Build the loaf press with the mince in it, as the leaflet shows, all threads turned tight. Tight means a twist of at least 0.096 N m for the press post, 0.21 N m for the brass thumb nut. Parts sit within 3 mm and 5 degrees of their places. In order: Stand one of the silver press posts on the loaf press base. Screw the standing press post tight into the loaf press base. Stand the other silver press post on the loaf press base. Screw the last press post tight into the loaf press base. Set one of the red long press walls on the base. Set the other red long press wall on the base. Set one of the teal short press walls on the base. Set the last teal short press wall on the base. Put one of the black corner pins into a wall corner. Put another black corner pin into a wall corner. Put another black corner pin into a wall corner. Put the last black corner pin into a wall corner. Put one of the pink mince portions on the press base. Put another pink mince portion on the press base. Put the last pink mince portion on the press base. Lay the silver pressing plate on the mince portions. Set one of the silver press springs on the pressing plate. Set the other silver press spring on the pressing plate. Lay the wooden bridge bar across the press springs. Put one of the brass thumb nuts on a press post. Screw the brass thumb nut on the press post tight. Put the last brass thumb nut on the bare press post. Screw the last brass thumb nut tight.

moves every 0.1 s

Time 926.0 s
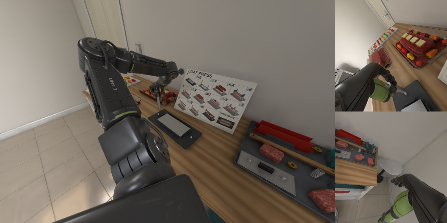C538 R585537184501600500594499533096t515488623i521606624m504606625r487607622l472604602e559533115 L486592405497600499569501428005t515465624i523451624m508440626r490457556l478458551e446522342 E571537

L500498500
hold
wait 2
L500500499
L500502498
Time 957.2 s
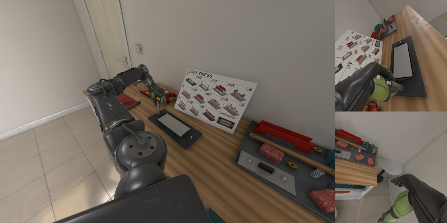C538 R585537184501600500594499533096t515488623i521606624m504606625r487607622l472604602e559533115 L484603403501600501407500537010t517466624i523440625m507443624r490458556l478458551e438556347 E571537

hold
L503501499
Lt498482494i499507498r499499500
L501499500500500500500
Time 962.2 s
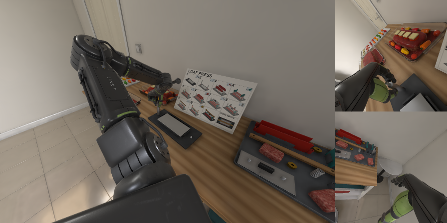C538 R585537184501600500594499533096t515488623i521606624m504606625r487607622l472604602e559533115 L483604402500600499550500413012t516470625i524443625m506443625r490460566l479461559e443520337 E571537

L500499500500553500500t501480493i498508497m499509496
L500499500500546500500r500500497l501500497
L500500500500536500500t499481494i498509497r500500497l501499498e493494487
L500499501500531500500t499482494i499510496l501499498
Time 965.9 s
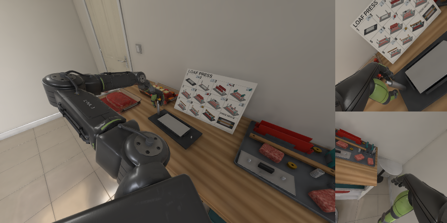C538 R585537184501600500594499533096t515488623i521606624m504606625r487607622l472604602e559533115 L483604403499600500426499433025t515473624i524433625m506433625r490460564l478461557e423542328 E571537

L502498500501466499500r500500502l501501503
L502498500501469499500e524448498
L502498499500471499500
L502499498500471499500e518476503
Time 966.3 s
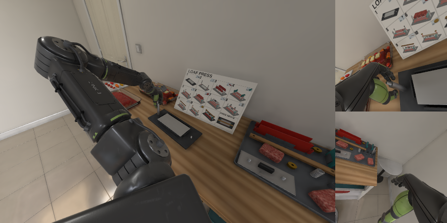C538 R585537184501600500594499533096t515488623i521606624m504606625r487607622l472604602e559533115 L483604403499600500464499407025t515473624i524433625m506433625r490460566l479461559e432521327 E571537

L502499499500471499500e501503504
L501499500501468499500e497512507
L500499500501460499500
L500499500501454499500t500495500i500505500m500504500
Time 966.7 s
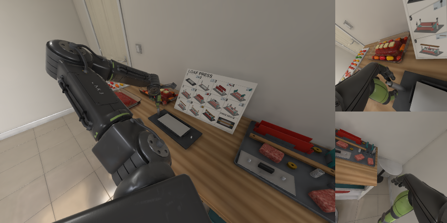C538 R585537184501600500594499533096t515488623i521606624m504606625r487607622l472604602e559533115 L483604402500600500507500400025t515473624i524433625m506433625r490459566l479461559e434523331 E571537

L501499500501458500500
L502499500500467500500t500495500i499505500m500504500
L501499500500483500500t501500500i499505500m500504500
L500499500500499500500t501500500i500505500m501504500
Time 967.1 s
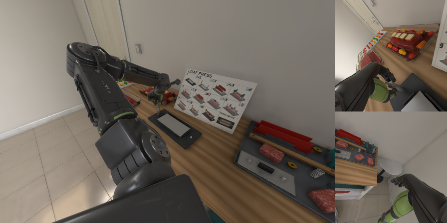C538 R585537184501600500594499533096t515488623i521606624m504606625r487607622l472604602e559533114 L483604402500600500552500414016t515470625i523440626m506438625r490459566l479461559e439525338 E571537

L500499500500515500500i500505500m501504500
L500500500499528501500i500505500m500504500
L500500499499539501500i500502500m500505501
L501500499499546500500i500500499m500505500
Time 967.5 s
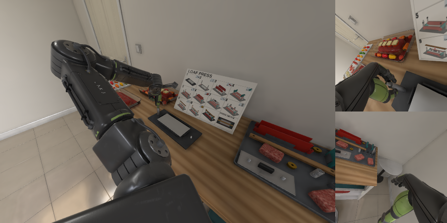C538 R585537184501600500594499533096t515488623i521606624m504606625r487607622l472604602e559533115 L483604403499600499509499400013t516471625i524442626m506443626r490459566l479461559e435523332 E571537

L501500499499543500500m500505500
L501499499500536500500t500494499i499506499m500502499e488504489
L502499500500532500500t500487496i498510498m499504497r500500498l500499498e485515493
L502500500500531500500t501481494i497513496m499507495r500500497l501500497e480529496
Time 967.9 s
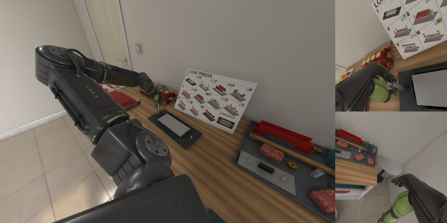C538 R585537184501600500594499533096t515488623i521606624m504606625r487607622l472604602e559533114 L483604403500600500456499410009t515469624i524443626m506446625r490459565l479461558e429525327 E571537

L501500500500531500500t501480493i497513495l501500497
L501500500500533501500m500507497r500500497l501499497
L502501500500534501500t502481494r500500497l501500498
L502501500499538501500i497513495m500506498l500500498
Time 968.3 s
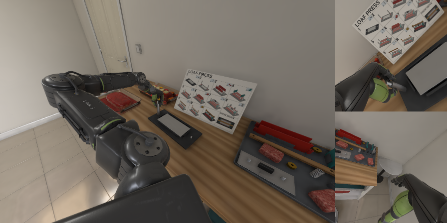C538 R585537184501600500594499533096t515488623i521606624m504606625r487607622l472604602e559533115 L484604403500600500423500436008t515468624i524443626m506447624r490460562l479460555e422542328 E571537

L502502499499545501500r500500497l500500498
L502502499499550501500
L502502498499552502500r500499497l500499498
L502502498499549502500
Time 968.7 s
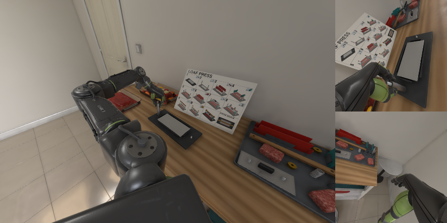C538 R585537184501600500594499533096t515488623i521606624m504606625r487607622l472604602e559533114 L484604403501600501400501510008t515468624i524443626m506447624r490459558l479460552e429555339 E571537

L501502498499541502500
L501502498499529501500m500504498r500499498l500499499
L500502498499515501500
hold
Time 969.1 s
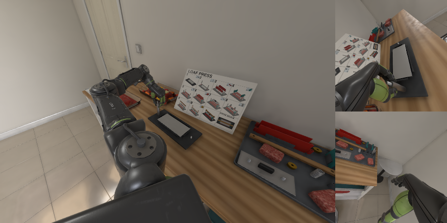C538 R585537184501600500594499533096t515488623i521606624m504606625r487607622l472604602e559533114 L484604403502600500410502544008t515468624i524443626m506447624r490458556l478459551e439557347 E571537

L500502498500500502500t502480493r500499499
hold
hold
L501502499500499502500t501489497i499507498m500502499
L502502500500498502500t500499500i500501500m500501500
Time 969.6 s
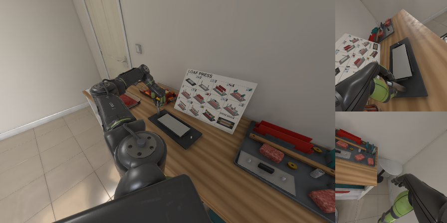C538 R585537184501600500594499533096t515488623i521606624m504606625r487607622l472604602e559533114 L485604403501600500410501543008t515469624i524443626m506447624r490457556l478459551e439557347 E571537

L502502500500497502500t500502500i500498500m500498500
L502502500500494501500t500503500i500496500m500496500
L500501500500483501500t500507499i500490499m500487500r500501502l500501502
L499500501501471501500i499490499m500488501r500502504l500501503
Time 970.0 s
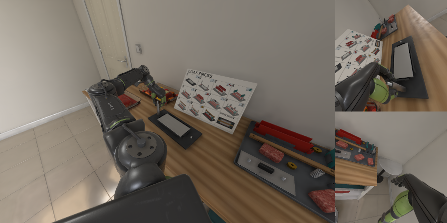C538 R585537184501600500594499533096t515488623i521606624m504606625r487607622l472604602e559533114 L485604403500600500405500532018t515473625i524439626m506442624r490458556l478459552e436556345 E571537

L498499501501459500500t500503500i499494500m500491501r500501503
L498498500501451500500t500498500r500501506l501501505
L498498500502450500500t500496500i500501500
L499497500502452499500r500501504l501501504
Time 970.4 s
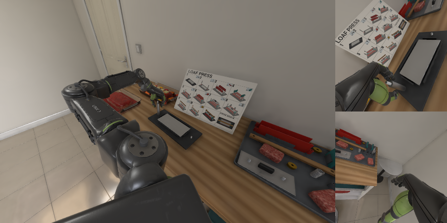C538 R585537184501600500594499533096t515488623i521606624m504606625r487607622l472604602e559534114 L484605403499600500406499466027t515475624i523433626m506434625r490460563l479461557e425551333 E571537

L500497500502457499500r500500502l500500502
L500497500501462499500r500500502l500500502
L501498500501465499500
L501498500501467499500
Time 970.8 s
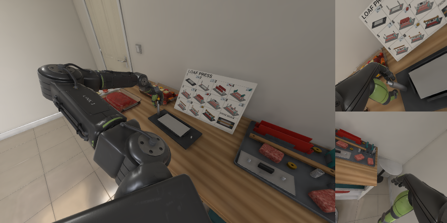C538 R585537184501600500594499533096t515488623i521606624m504606625r487607622l472604602e559533115 L483604404499600500441500419025t515473624i523434625m506433625r490460565l479461559e425533327 E571537

L502498499500469499500e519466501
L501498499500469499500
L500499499501468499500e511490505
L500499499501465500500
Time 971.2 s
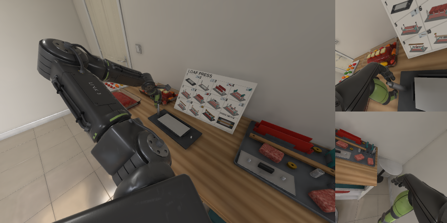C538 R585537184501600500594499533096t515488623i521606624m504606625r487607622l472604602e559533115 L483604403500600500478500402025t515473624i523433625m506433625r490460566l479461560e432522329 E571537

L500499499500458499500
L500499499500450499500
L501499499501447500500
L502500498501446500500
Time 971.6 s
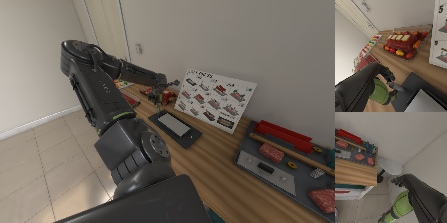C538 R585537184501600500594499533096t515488623i521606624m504606625r487607622l472604602e559533115 L482604403500600500551500414025t515473624i523433625m506433625r490460566l479461560e440524338 E571537

L502500498501445499500
L501500497500446499500
L501500497500454500500
L502500497500465500500
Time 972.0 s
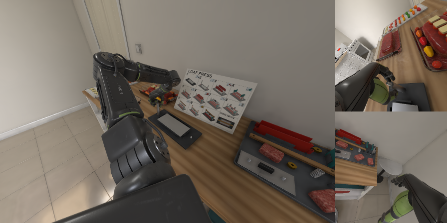C538 R585537184501600500594499533096t515488623i521606624m504606625r487607622l472604602e559533114 L482604402500600500594500466025t515473624i523433625m506433625r490460566l479461560e450533349 E571537

L501500498500480500500
hold
hold
hold
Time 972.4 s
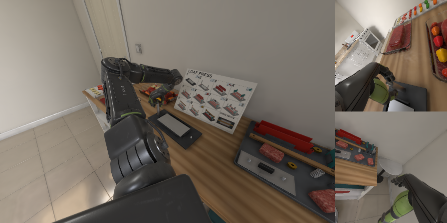C538 R585537184501600500594499533096t515488623i521606624m504606625r487607622l472604602e559533114 L482604401500600500599500490025t515473624i523433625m506433625r490460566l479461560e452536351 E571537

L501498499500501500500t500496500i500505500m500505500
L501497500500502500500
Lt500496500i500505500m500505500
Lt500501500i500505500m500505500
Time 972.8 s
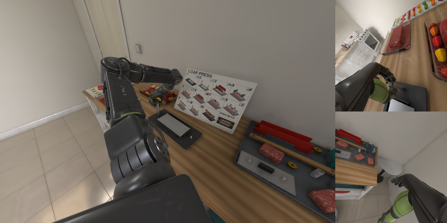C538 R585537184501600500594499533096t515488623i521606624m504606625r487607622l472604602e559533114 L483604401500600500599500488018t515471624i523438626m506438625r490460566l479461560e452536351 E571537

Li500505500m500505500
L500499499i500506500m500505500
Li500502500m500505500
Li500500499m500505500
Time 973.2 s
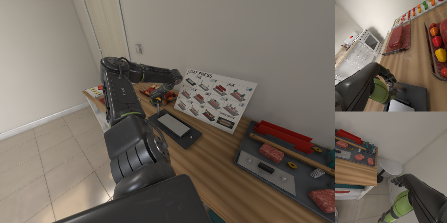C538 R585537184501600500594499533096t515488623i521606624m504606625r487607622l472604602e559533114 L482604401500600500599500488014t515472624i524443626m506444625r490460566l479461560e452536351 E571537

Lm500505500
Lt501492498i499506498m500502498
L501499499500502500500t502481494i498512496m499507495r500500497l500500497
L501499500500508500500t502478493i498513496m499508494l501500497
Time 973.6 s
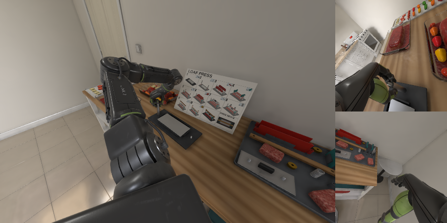C538 R585537184501600500594499533096t515488623i521606624m504606625r487607622l472604602e559533114 L482604401500600500599500487010t515470624i524443625m506447624r490460565l479461559e452536351 E571537

L501499500500516500500t502476492i497514495m499509495r500500497
L501499501500523500500t503477492r500500497l501499497
L500499501499528500500
L500499501499531500500t504476491i497516494r500500497l500500498
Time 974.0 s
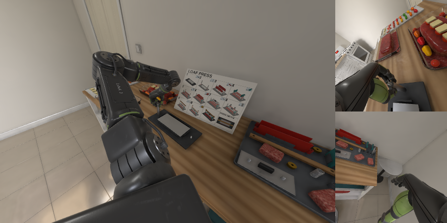C538 R585537184501600500594499533096t515488623i521606624m504606625r487607622l472604602e559533115 L482604402500600500590500457007t514468624i524443626m505449623r490460561l479460555e448531347 E571537

L501499501500532501500t504478492i497515494m500506497r500500497l500500498
L501499501500532501500l500500498
L501499502499532500500r500499498l500499498
L501499502499532500500
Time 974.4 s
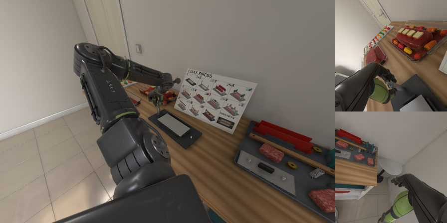C538 R585537184501600500594499533096t515488623i521606624m504606625r487607622l472604602e559533115 L482604402500600499560500420007t514469624i524444626m506449623r491460558l479460553e442525340 E571537

L502499501500532500500t504476491i496516493r499499499l500499499
L502499501500532500500r499499499l500499499
L502499501499533500500t504477492i497515494m500505498
L502499501499533500500t504476491i497516493r500499499
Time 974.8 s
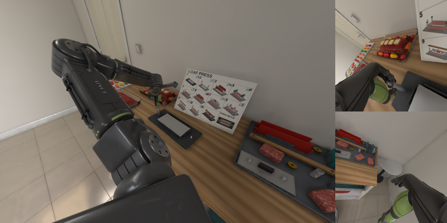C538 R585537184501600500594499533096t515488623i521606624m504606625r487607622l472604602e559533115 L483604403500600500516500401007t515469624i523443626m506450623r490458557l478458552e435522332 E571537

L502499501500533500500t503477491m500504498r500499499
L503499501500532500500t503475491i497517493l500500499
L503499501500531501500r500499499e490508494
L503500501500530501500t503474489i496518492e483522496
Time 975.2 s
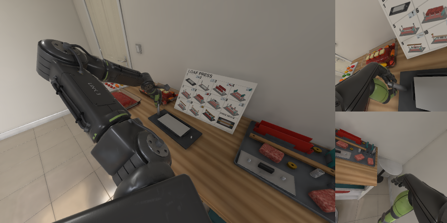C538 R585537184501600500594499533096t515488623i521606624m504606625r487607622l472604602e559533115 L483604403500600500469500405007t514469624i526445626m506449624r490458556l478458551e431523328 E571537

L502500501500530501500t504475490i494516493m500505497
L502500501500531501500t505475490m500505498
L502501500499532501500t505472488i497520491m500506497
L503501500499533501500t504468486i497522490
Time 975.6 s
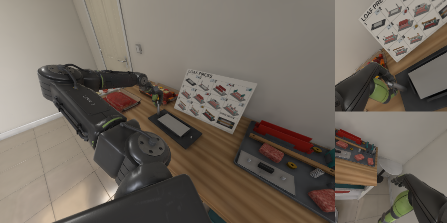C538 R585537184501600500594499533096t515488623i521606624m504606625r487607622l472604602e559533115 L484604404500600500430500429007t517469624i522443626m506451623r490457556l478458551e423538328 E571537

L503502500499533501500t502468485i497523489
L503502499499533501500
L502499500500499500500t500468485m499502498
hold
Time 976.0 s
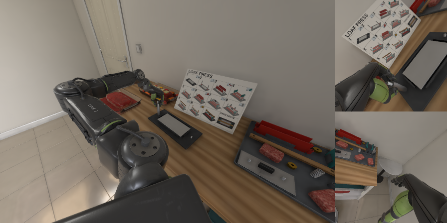C538 R585537184501600500594499533096t515488623i521606624m504606625r487607622l472604602e559533114 L484603403501600500412501452005t518468624i525444626m506453622r490457556l478458551e423548331 E571537

L501499500m500501500
hold
hold
L502499500500507501500
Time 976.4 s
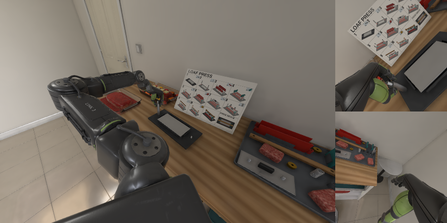C538 R585537184501600500594499533096t515488623i521606624m504606625r487607622l472604602e559533115 L484603404501600500415501447005t516468623i526444626m506452623r490457556l478458551e423546330 E571537

L502499500500514501500
L502499500500511501500
hold
Lt500469486i493523488m500500501
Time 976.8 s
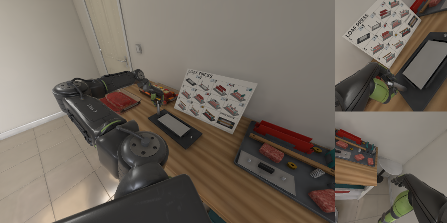C538 R585537184501600500594499533096t515488623i521606624m504606625r487607622l472604602e559533115 L484603403501600500409501458005t517468623i525443626m506452623r490457556l478458551e423549331 E571537

hold
Lt499477492i494518492
Lt499491498i497506498m500500499
L502497501500500501500t500501500i501499500m500499499
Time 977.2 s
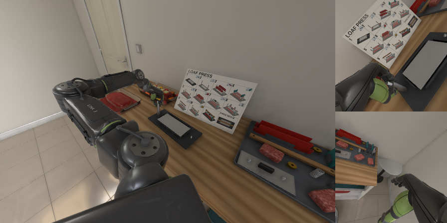C538 R585537184501600500594499533096t515488623i521606624m504606625r487607622l472604602e559533115 L484603404501600501409501458006t517469624i523442626m506452623r490457556l478458551e423549331 E571537

L502486501t500503500i502498500m500496500
L502473500t500500499i501500500m500499500
L503466498t500500499i500498500m500498500
L508467496500499500500t500507500i500490500m500486501r500501502l500501501
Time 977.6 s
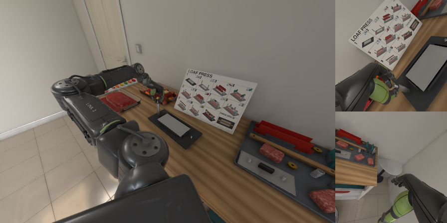C538 R585537184501600500594499533096t515488623i521606624m504606625r487607622l472604602e559533114 L484596404501600501409501458010t517471624i525441626m506450623r490457556l478458551e424547331 E571537

L522475490t499506501i499489500m500482502r500502506l501502505
L537484483500499501500t498504501i499492499r500501504l500501504
L549490477500498501500m500492501r500503504l501502504
L557493474t499499500r500501505l501501504
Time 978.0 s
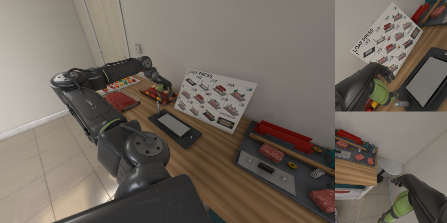C538 R585537184501600500594499533096t515488623i521606624m504606625r487607622l472604602e559533115 L498586397500600500410500456030t516477624i524431625m506432625r490459561l478460555e426541333 E571537

L558496473500499499500l501501504
L558498472500498499500
L558498472r500500502
L559499472500498500500l500500501
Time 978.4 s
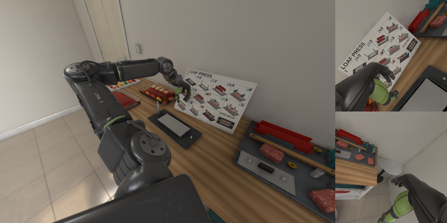C538 R585537184501600500594499533096t515488623i521606624m504606625r487607622l472604602e559533115 L519585387500600501411500454030t515476624i524431625m506431625r490460565l479461559e434537340 E571537

L558500473r500500501
L558501473500498499500
L558501473500498499500
L555501474
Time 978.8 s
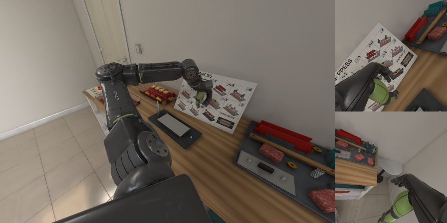C538 R585537184501600500594499533096t515488623i521606624m504606625r487607622l472604602e559533115 L547586374499600501412500452030t515476624i524431625m506431625r490460566l479461560e450544353 E571537

L551501475500498499500
L547501477500497499500e565564520
L548501477500498500500
L554500473500499500500
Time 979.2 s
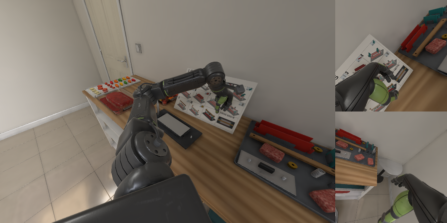C538 R585536184501600500594499533096t515488623i521606624m504606625r487607622l472604602e559533114 L568585364500600501414500449030t515476624i524431625m506431625r490460566l479461560e478568362 E571537

L556502471500498500500
L557502470
L556502471500499500500
L557502471500498500500
